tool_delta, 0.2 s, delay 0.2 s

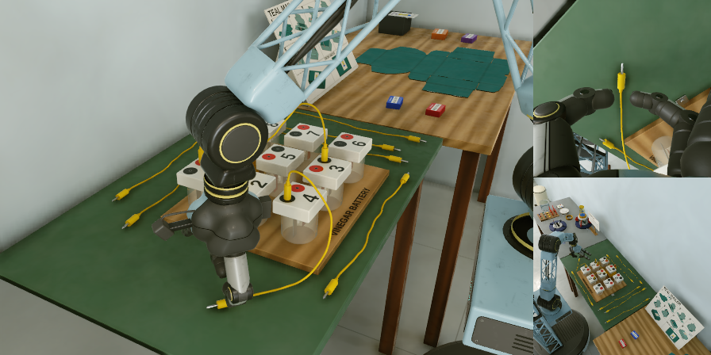R -63 546 630, -5 99 11, -35 -12 93, 20, tips 0 -22 158, 30 124 158, 0 20 160, -30 124 158. Base. Camera 598, 0 50 87, 100 0 0

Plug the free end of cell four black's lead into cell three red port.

R499501543500500501501t500500500i500501500m500500500r500501500
